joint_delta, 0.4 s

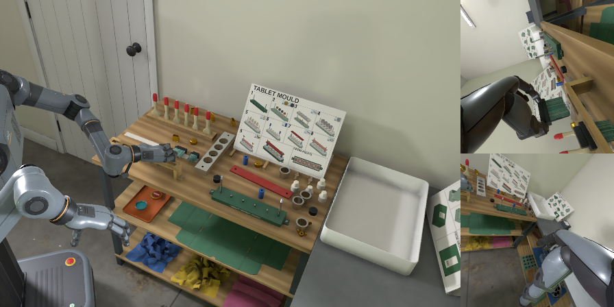R joints -28 66 67 130 89 -96 13, 355 -492 336, 0 0 -100, 100 0 0, 96, tips 17 -13 122, 29 106 123, 6 107 125, -18 107 121. L joints 49 28 -75 94 -29 -81 28, 634 26 134, 69 66 -31, -72 67 -18, 26, tips 16 -15 123, 26 -71 125, 6 -45 63, -14 -42 56. Torso joints 626. Base. Camera 414 -1166 1161, 28 71 -65, 95 -32 7

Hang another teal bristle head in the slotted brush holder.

L492502498494510522499485t501492499i499508498m500500500r500500501 B500500500
